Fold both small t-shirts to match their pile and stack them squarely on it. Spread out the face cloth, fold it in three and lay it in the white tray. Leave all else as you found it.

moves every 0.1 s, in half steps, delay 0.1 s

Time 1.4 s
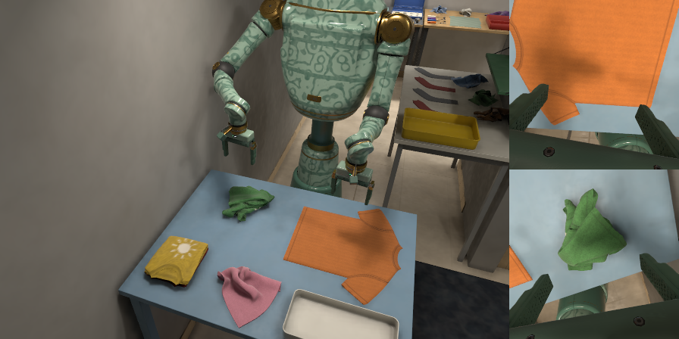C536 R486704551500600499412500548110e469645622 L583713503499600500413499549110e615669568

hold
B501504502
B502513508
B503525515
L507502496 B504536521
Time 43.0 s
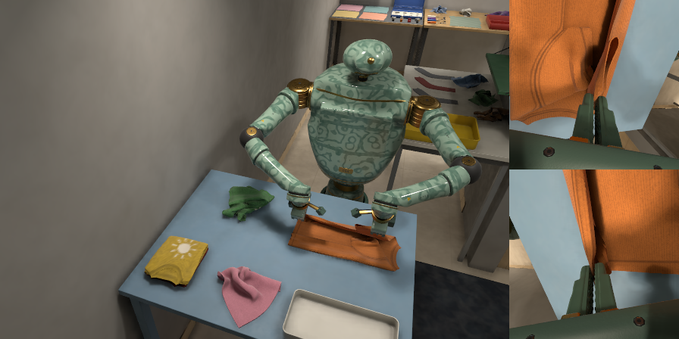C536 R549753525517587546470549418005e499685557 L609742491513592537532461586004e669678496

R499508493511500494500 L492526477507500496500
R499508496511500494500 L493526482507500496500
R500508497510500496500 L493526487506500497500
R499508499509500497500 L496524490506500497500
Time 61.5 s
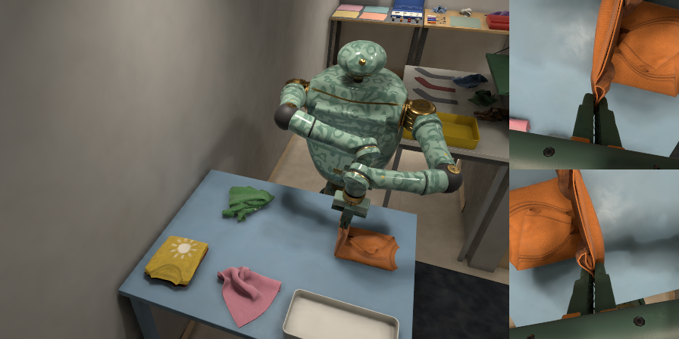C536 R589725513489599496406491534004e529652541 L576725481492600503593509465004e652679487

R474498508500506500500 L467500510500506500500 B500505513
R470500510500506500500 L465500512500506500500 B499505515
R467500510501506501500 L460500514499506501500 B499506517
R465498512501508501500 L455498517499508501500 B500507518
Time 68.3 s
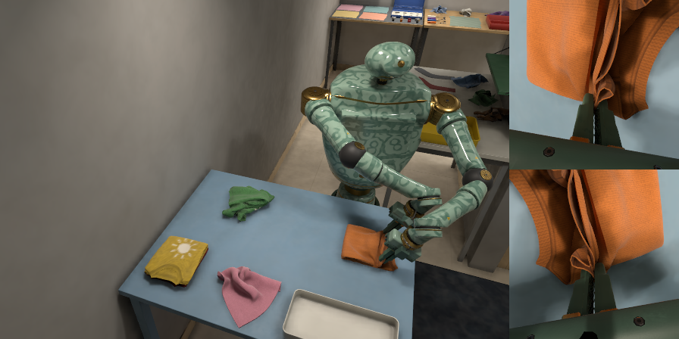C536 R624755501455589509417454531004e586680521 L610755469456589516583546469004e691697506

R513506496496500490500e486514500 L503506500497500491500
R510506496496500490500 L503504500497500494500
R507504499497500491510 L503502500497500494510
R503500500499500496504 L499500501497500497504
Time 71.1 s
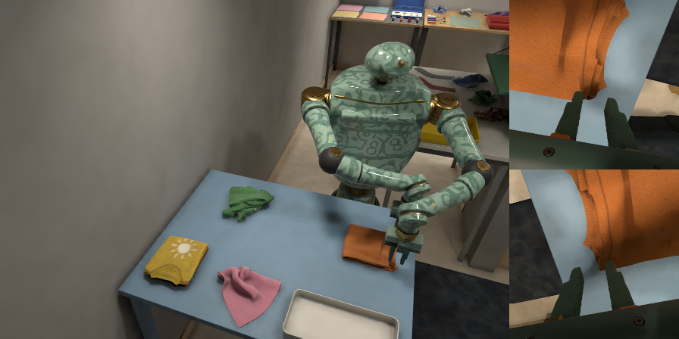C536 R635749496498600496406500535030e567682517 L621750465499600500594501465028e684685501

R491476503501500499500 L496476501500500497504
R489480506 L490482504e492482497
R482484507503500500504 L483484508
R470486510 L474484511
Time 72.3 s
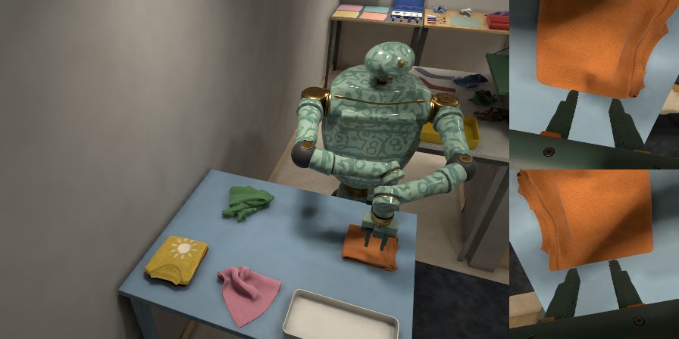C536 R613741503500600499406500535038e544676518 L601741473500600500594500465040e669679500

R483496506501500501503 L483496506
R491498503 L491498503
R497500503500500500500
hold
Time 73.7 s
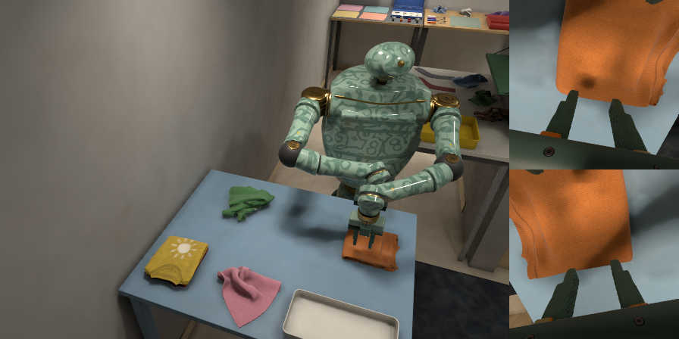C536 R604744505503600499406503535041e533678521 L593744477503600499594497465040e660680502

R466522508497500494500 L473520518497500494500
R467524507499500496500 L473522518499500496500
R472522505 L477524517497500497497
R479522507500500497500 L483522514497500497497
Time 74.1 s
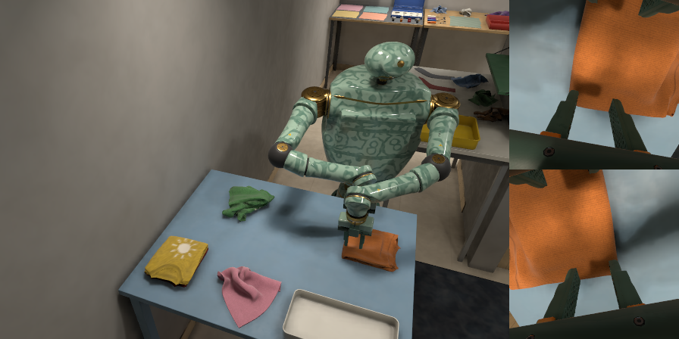C536 R597749507507600498406507534038e525682526 L587749481507600498593493465040e651682506

R484520504 L487520510
R489520503 L491520506
R494522503 L496520504
R496522504 L497520503
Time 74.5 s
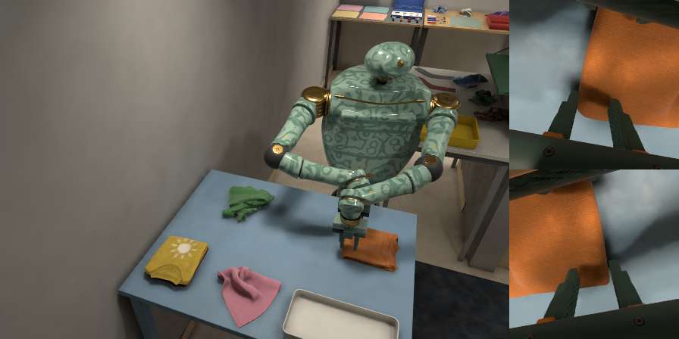C536 R594754507508600498407509534038e521686529 L584754482508600497593491465037e647685508

R497520503 L496522504
R497518503 L497518503
R499516501 L499514501
R500512500 L500512503
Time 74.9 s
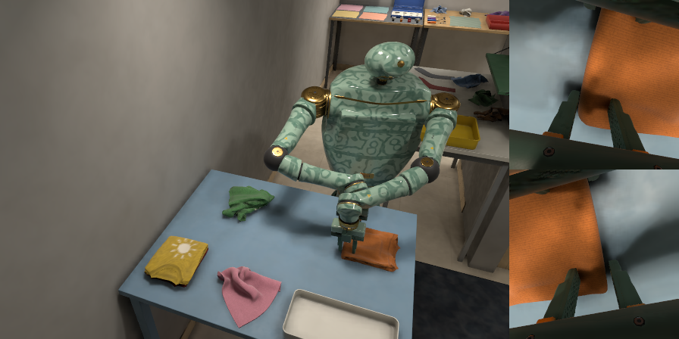C536 R593758508508600498406508534038e521689530 L583758483508600497593491465037e645688510

R500510500 L500512503
R499510501 L500510500
R499508501 L500506500
R500506500 L500506500
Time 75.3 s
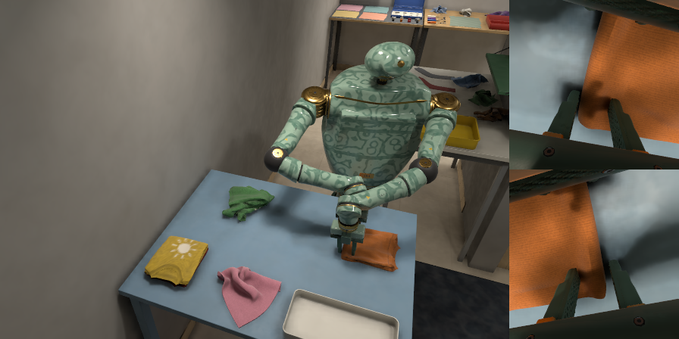C536 R593761508508600497407509534038e521690530 L583760483508600497593491465037e645689511

R500506500
hold
hold
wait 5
R503504500500500500496 L504504499500500500497
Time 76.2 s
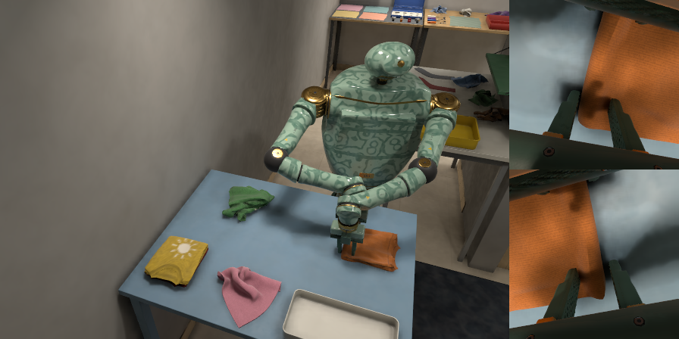C536 R593761508509600497407509534038e521691531 L583761483508600497593491465037e644689511

R507504499500500500491 L507504499
R506504497 L509504497501500501494
R504502499500500503496 L509504497501500501490
R506502497 L507506499
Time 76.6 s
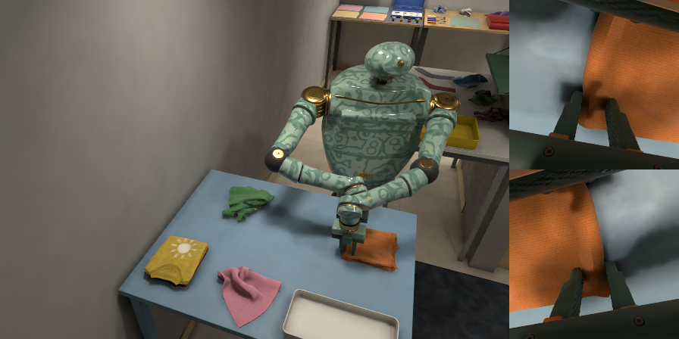C536 R594761507509600497407509534025e521691530 L584761483508600497593491465025e645689510

R506504497500500500496 L504506499500500500496
R504504499 L506504497
R504504499501500501494 L507506499501498501495
R507504499 L507506499e504496496
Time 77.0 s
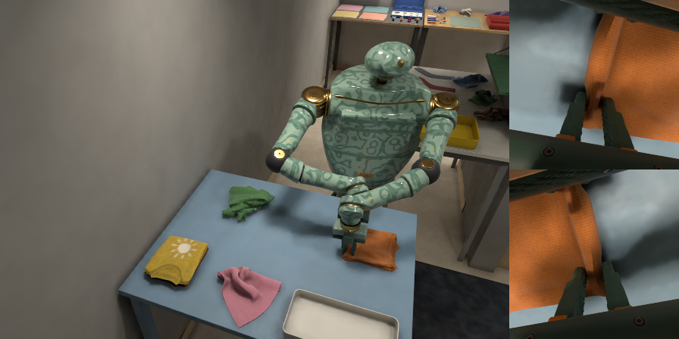C536 R595761507508600497406509534017e523691529 L585760482508600497593491465018e647689510

R507504499500500500495 L506506497500500500494e503496497
L507506496
R503504500
R504504499501500501493 L506506497501500499493
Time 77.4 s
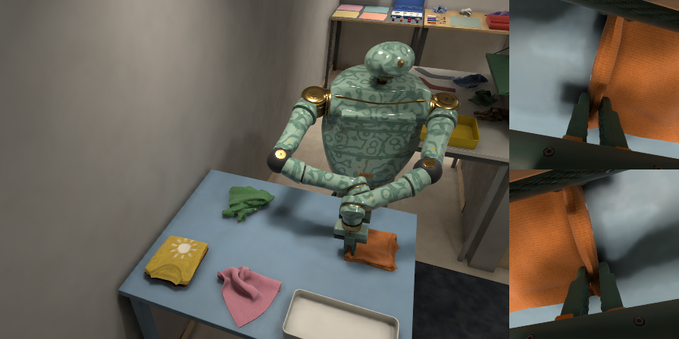C536 R596761507508600497407509534013e523691529 L586760482508600496593491465013e648688509

R503504500501500501493 L507506499501500499493
R501504501
hold
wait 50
R501498501 L504500499501500501500
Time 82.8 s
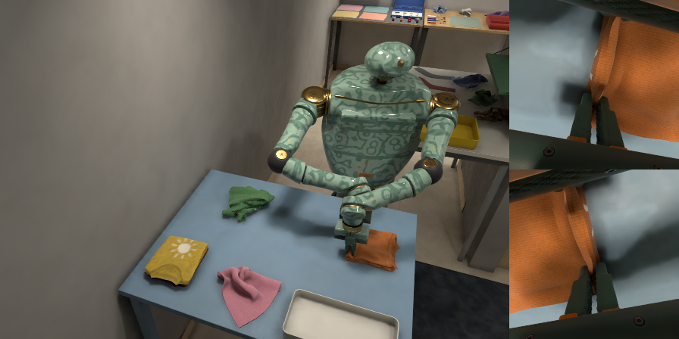C536 R596761506508600497406509534007e524691529 L586760482508600497593491465008e648688509

R501490501501500501500 L506492497
R504480501503500503500 L506482497501500504500
R506472500501500504500 L506474500
R507466499503500506500 L506466500503500506500
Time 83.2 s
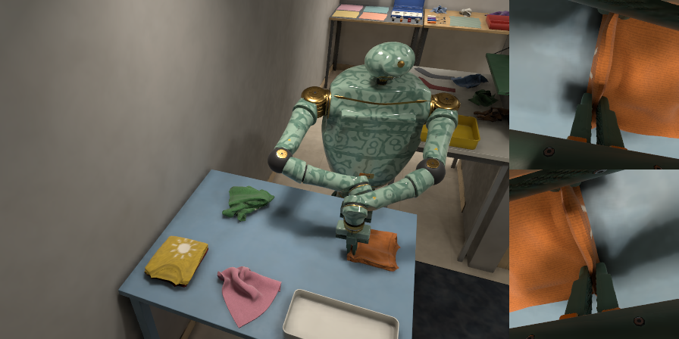C536 R596758506507600498406507534007e524689528 L587759481506600498593493465007e650688507

R507462499503500506500e514476486 L504460499503498506500
R507460499503500506500e513474487 L506458497503498506500
R507458499503500506500e511468486 L506458497503500506500
R507458499501500504500e510468487 L507458499
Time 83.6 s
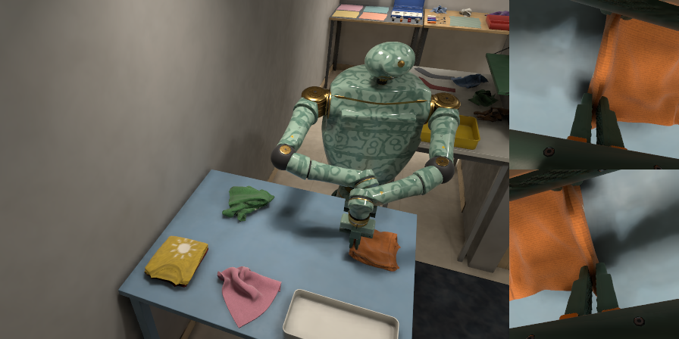C536 R598749506502600499406502534007e528681524 L589749481502600499594498466007e656682504

R507458499e507470490 L507458499500500503500
R506456497501500501500e506470492 L506458500
R506456497 L506456497
R507456499 L509454497
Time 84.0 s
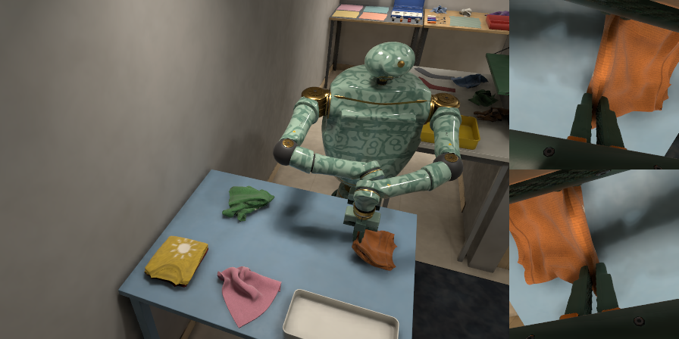C536 R599741505500600500406500534007e529676523 L590741481500600499594500466007e659679502

R510454499 L509452497
R510452499 L509452497
R507452499 L507454499
R504454499 L504454499
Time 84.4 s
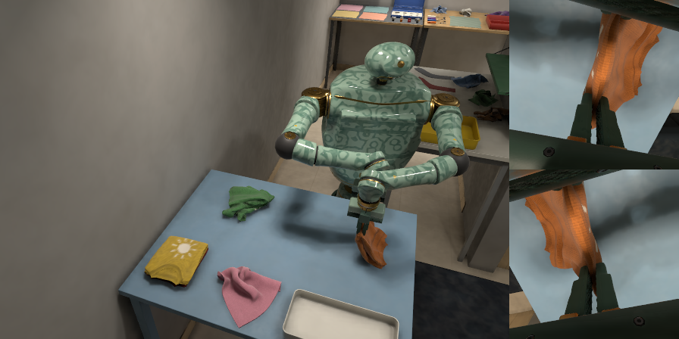C536 R601731505500600500406500534007e530669521 L592731480500600500594500466007e662672501

R504458499 L503458500
R501460499 L503460500501498501500
R500462500501498501500 L501462499501496501500
R497464500501492504500 L501464496503494503500
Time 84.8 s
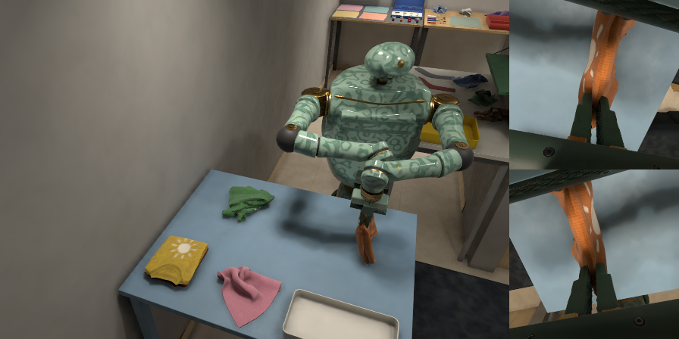C536 R601721504500600500406500534007e531661521 L592721480499600500594501466007e663667500

R493464499503490506500 L503464494504490504500
R492466497503488506500e504478501 L504466493503486506500
R492468497503484509500e510484499 L504468493504486507500
R492470497501482510500e510482499 L504470493504484507500
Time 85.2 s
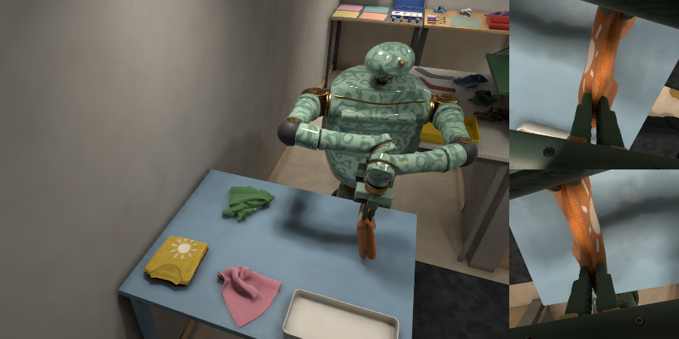C536 R600713504497600501404496527007e532655521 L593714478496600502596504473007e664662500

R490474496501482510500e511474500 L506474492506482509500
R489478494501482510500e511478500 L506476492504482510500
R489480494501482510500 L504480490504482510500
R487484493503482511500 L506484489504482510500
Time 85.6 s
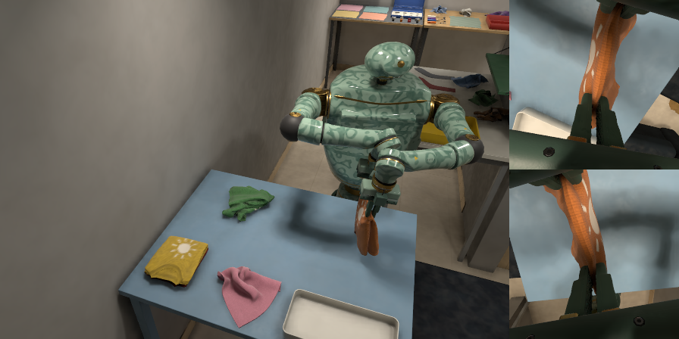C536 R597707502488599501401488512007e534650521 L594707476488599505598512488007e669660499

R485488490501480513500 L504488487503480511500
R483490486503478514500 L504490484503478514500
R480490483501476516500 L503490483503476517500e530500496
R478490480500474517500 L500490480503474517500
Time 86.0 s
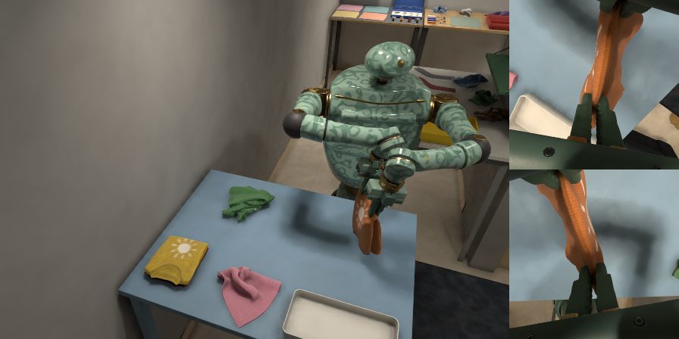C536 R594705500480598500402480498007e536648521 L595705473479598505598521502007e673660499

R476490479501474518500 L500490480501474518500
R473490476500474520500 L500490480500474520500
R475492474497472520500 L502492479500474520500
R473494473497472520500 L499494479498472518500
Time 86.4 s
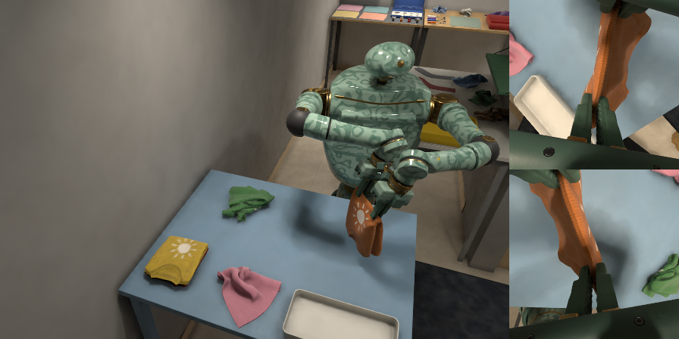C536 R588703494465594494409465477007e539646521 L595703468464593499590536523007e682662499

R473494473496472518500e500510497 L499494479498472518500
R473494473496474518500e497514497 L500494480497474517500
R476496473496474516500e496512499 L500494483496474516500
R478496472494474514500e493504501 L500494483494474517500
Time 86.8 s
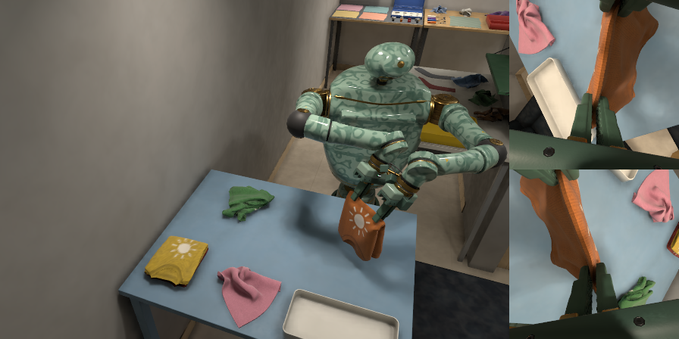C536 R583702488456589484420454462007e539648520 L595702464454588491580546538007e686664499

R476496473493474516500e491500503 L500496483494474517500
R476498470493474516500 L499498484494476514500
R476498470493474513500 L499496484493474513500
R476498470493474513500 L497496486493474513500
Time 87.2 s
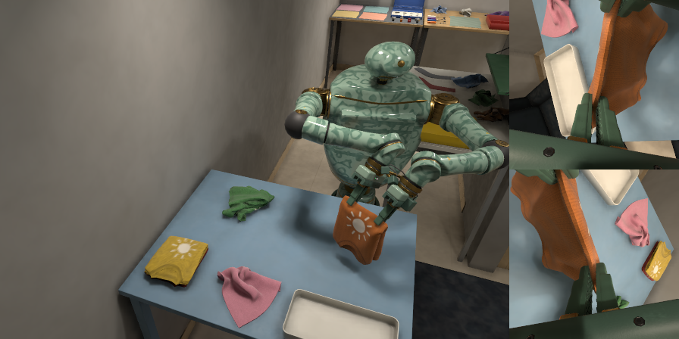C536 R579701481451582471435444449007e537649521 L595701460447581477565557550007e691665499

R476496470491476514500 L497496486493476513500
R479496467490476513500e477518505 L500498486491476511500
R479498467490474510500 L499496484491474511500
R480498469490474510500 L497496486490476510500
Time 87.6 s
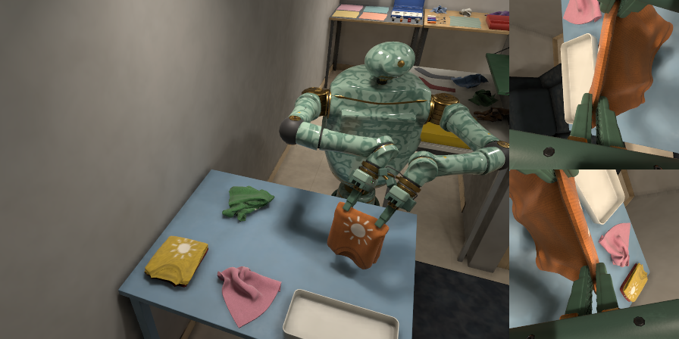C536 R574700473451575456451435442007e533654521 L594701457445575462549565558007e694667500

R480500469490478510500 L494498489490476510500
R482500470490478510500 L496498487491478508500
R482500470490478507500 L499498487490480507500
R483500469491480506500 L499498487490478507500
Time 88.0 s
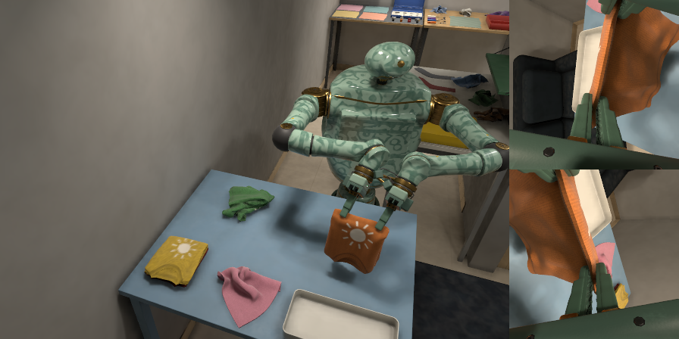C536 R570700465456568441469427439007e525665523 L593700453449567446532573561007e692668499

R485500467490480507500 L496498487491478506500
R485498467489478506500e474542517 L496500487490478504500
R485498467490478504500e476540518 L494500486490478504500
R483500466489480506500e476526518 L494498486490478504500
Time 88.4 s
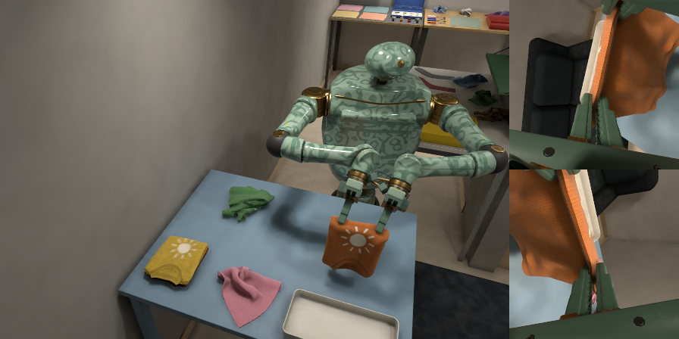C536 R568700459463563432480423440007e522672526 L592700450455561435520578560007e689670499

R485500465487478504500 L494498486490478504500
R486500466489478503500 L496500487490480504500
R488498467490480501500 L496500487490480501500
R490498470490484501500 L494498489492482500500
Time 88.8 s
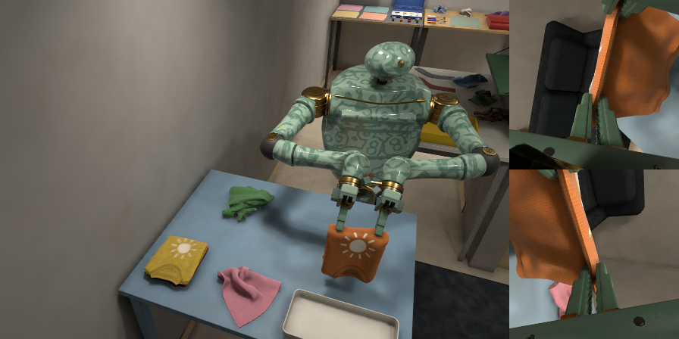C536 R565700451473556422492418444007e517675529 L591700447464555425508582556007e683672499

R487498473491486503500 L494498489493484501500e472500500
R492498477493486501500 L496498490493486501500e476498501
R493498482494488500500 L497498494494488500500
R493498487494492500500 L499498499497492500500
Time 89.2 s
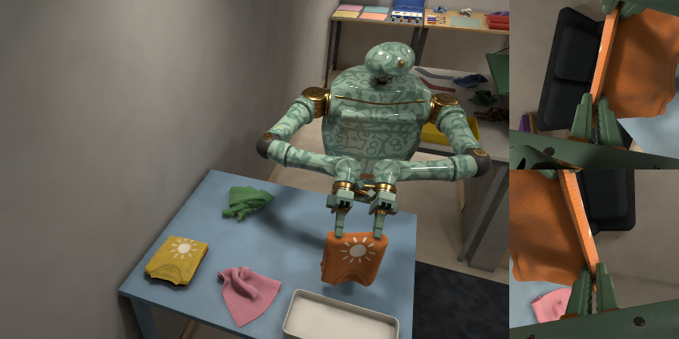C536 R563700444483551416500415448007e513676532 L589700444474550417500586551007e675673499

R496498493 L499500499497496500500
R497498497497498500500
L503500500500498500500
hold
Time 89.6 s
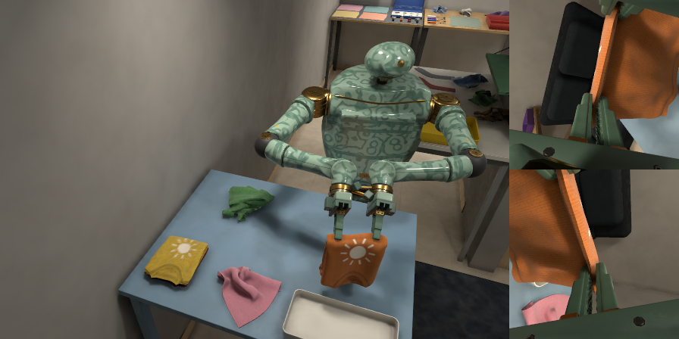C536 R563700443486549414502413450007e512676533 L589700443476548416498587550007e674673499

hold
R497500500
hold
hold
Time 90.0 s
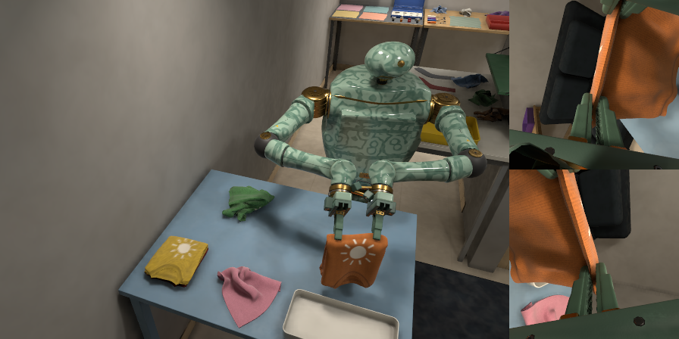C536 R563700443486549414502413450007e512676533 L589700443477548415498587550007e674673499

hold
hold
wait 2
Re506534503
Re514570506
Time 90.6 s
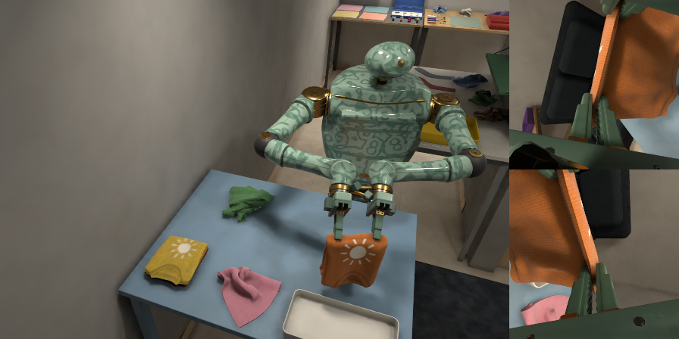C536 R563700443486549414502413450007e513679533 L589700443477548415498587550007e674673499

R499500501e523584509
Re531584509 L501498501
Re540582509
R499500501500502500500e548582509
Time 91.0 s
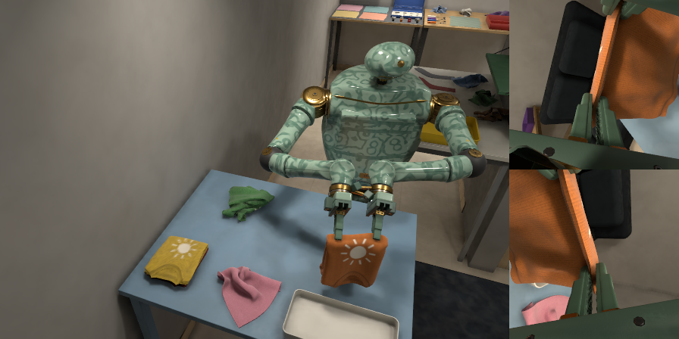C536 R563700443486549414502413450007e519697535 L589700443477548415498587550007e674673499

Re558578510
Re565572512
R499500501499500501500e573566512
Re582560512
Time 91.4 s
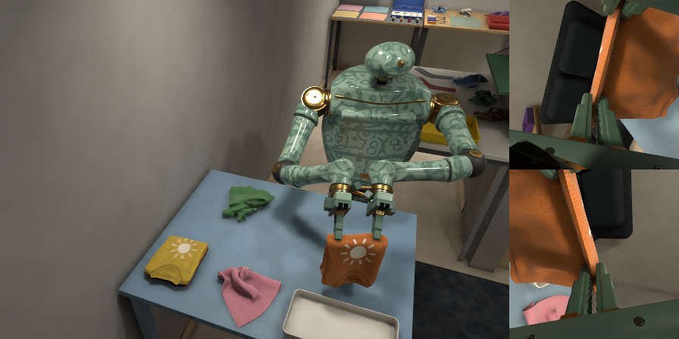C536 R563700443486550414501414450007e529709537 L589700443477548415498587550007e674673499

R500500500e586550511
Re590540509
Re593532509
Re595522511
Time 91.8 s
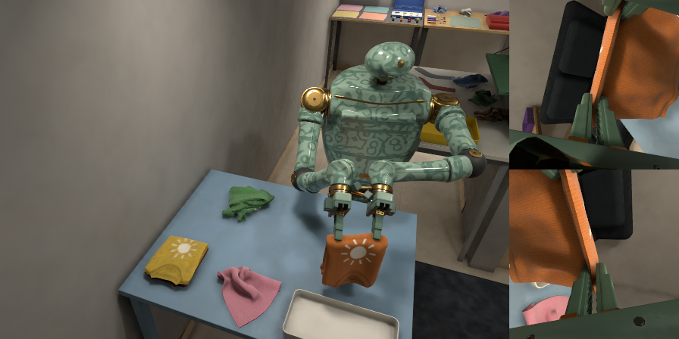C536 R563700442487550414502414450007e548721539 L589700443477548415498587550007e674673499

Re586512508
R501498501
R500500503
R499498501
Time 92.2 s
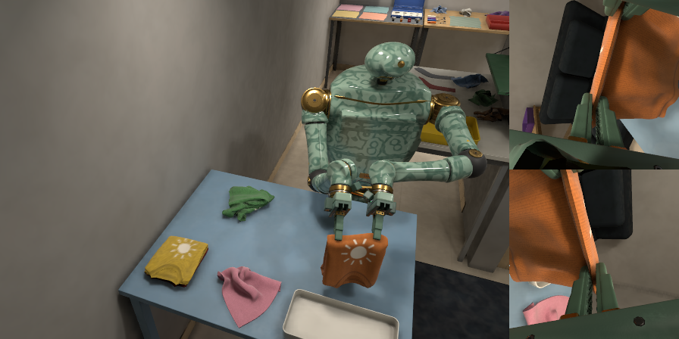C536 R563700443486550414502414450007e564724541 L589700443477548416498587550007e674673499

hold
hold
hold
hold
hold
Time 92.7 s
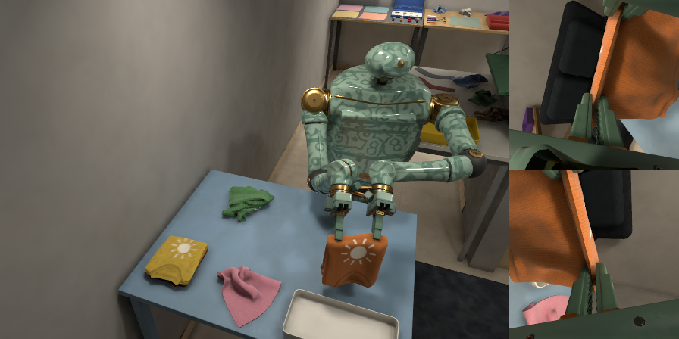C536 R563700443486549414501413450007e564724541 L589700443477548416498586550007e674673499

B501495497
B502485490
B502475483
B503466477
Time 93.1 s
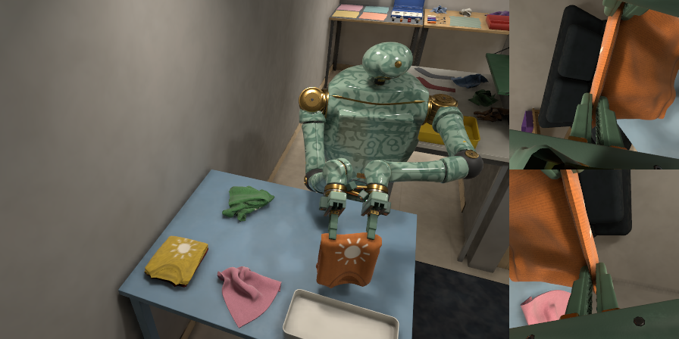C536 R556700444484549414501413450007e560724542 L582700444475548416499586550007e670673498

B504457471
B505450466
B505445463
B505440460
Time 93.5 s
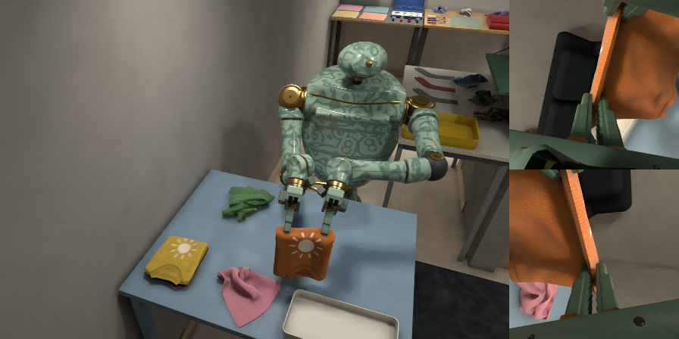C536 R515700454475549417495413450007e529724552 L541701451466549419505586550007e632673495

B505438458
B505437458
B505438459
B505442461
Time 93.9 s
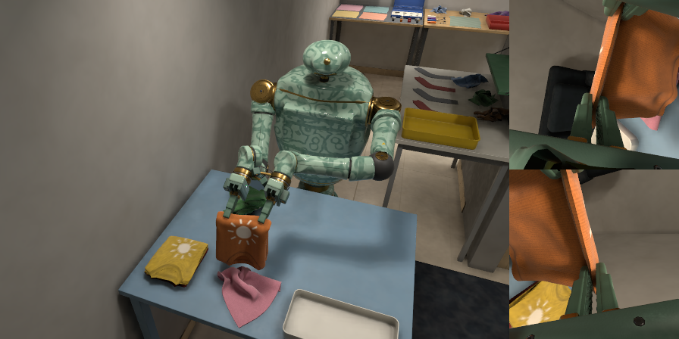C536 R474700469466549420489413451007e503724563 L500700463457549424510586549007e601673496

B504447464
B504453468
B504461473
B503470480
